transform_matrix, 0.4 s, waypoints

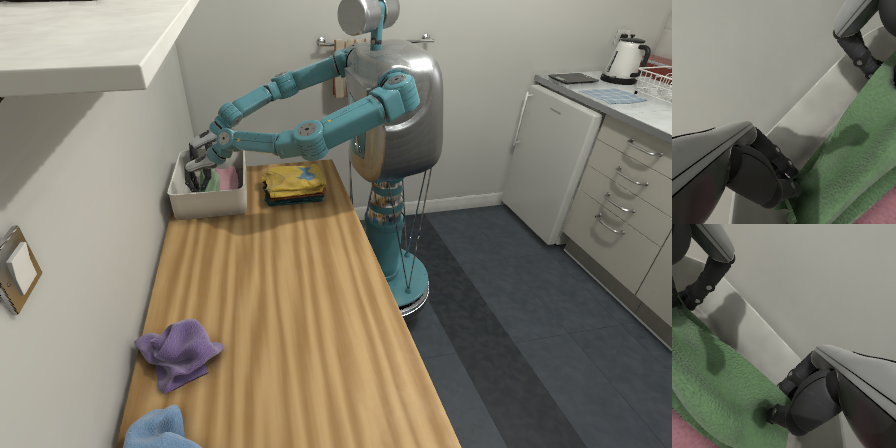R 717 -95 74, 17 1 -99, 98 8 17, 4, tips 14 29 124, 21 48 125, 4 49 127. L 721 92 74, 16 -1 -99, -98 12 -16, 1, tips 14 -32 125, 22 -48 125, 4 -48 126. Base. Camera 555 1406 772, -19 -80 -56, -97 23 0
right matrix: -0.083 0.983 0.166 0.717 0.997 0.081 0.014 -0.095 0.000 0.167 -0.986 0.074; gripper: 0.004; thumb: 0.014 0.029 0.124; index: 0.021 0.048 0.125; middle: 0.004 0.049 0.127
left matrix: -0.125 -0.979 0.163 0.721 -0.992 0.124 -0.014 0.092 -0.006 -0.163 -0.987 0.074; gripper: 0.001; thumb: 0.014 -0.032 0.125; index: 0.022 -0.048 0.125; middle: 0.004 -0.048 0.126
base: 0.000 0.000 0.000

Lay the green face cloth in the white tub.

right matrix: -0.083 0.981 0.175 0.719 0.997 0.082 0.013 -0.095 -0.001 0.176 -0.984 0.074; gripper: 0.000; thumb: 0.020 0.073 0.103; index: 0.017 0.021 0.110; middle: 0.005 0.033 0.117
left matrix: -0.124 -0.978 0.171 0.724 -0.992 0.122 -0.021 0.093 -0.001 -0.172 -0.985 0.074; thumb: 0.020 -0.075 0.102; index: 0.017 -0.021 0.109; middle: 0.005 -0.033 0.117
